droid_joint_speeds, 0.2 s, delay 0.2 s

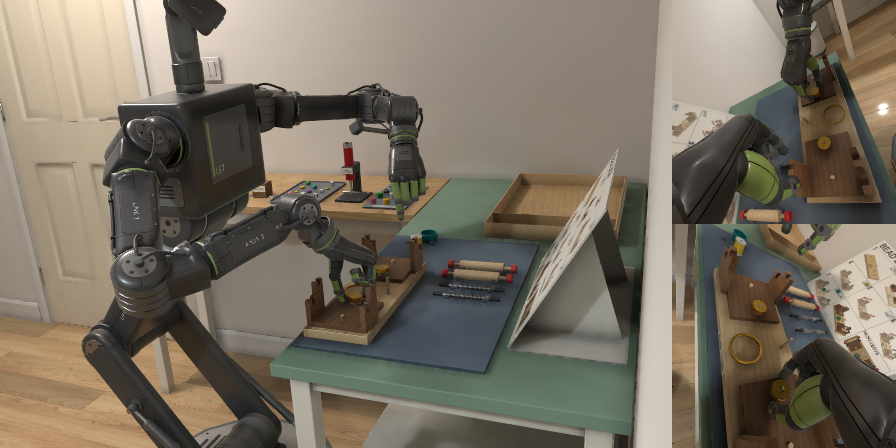R joints 43 48 -56 120 55 -64 11, 417 -107 57, 0 1 -100, 64 77 1, 19, tips 14 22 125, 17 68 126, 7 45 69, -10 42 62, -21 41 56. L joints 80 50 -79 111 92 -59 -11, 445 102 163, 0 0 -100, -35 94 0, 19, tips 15 -23 124, 15 -71 126, 6 -43 74, -10 -40 66, -22 -39 60. Torso joints 405. Base. Camera 927 -1214 608, -41 85 -31, 91 41 -9

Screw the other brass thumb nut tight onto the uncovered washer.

[0.00, 0.00, 0.00, 0.00, 0.00, 0.00, 0.00, 0.98, 0.023, 0.026, 0.001, -0.013, -0.026, -0.004, 0.000, 0.000, 0.000, 0.000, 0.000, 0.000, 0.000, 0.000, 0.000, 0.00, 0.00, 0.00, 0.00, 0.00, 0.00, 0.00, 0.81, 0.000, 0.000, 0.000, 0.000, 0.000, 0.000, 0.000, 0.000, 0.000, 0.000, 0.000, 0.000, 0.000, 0.000, 0.000, 0.000, 0.000, 0.000, 0.00]
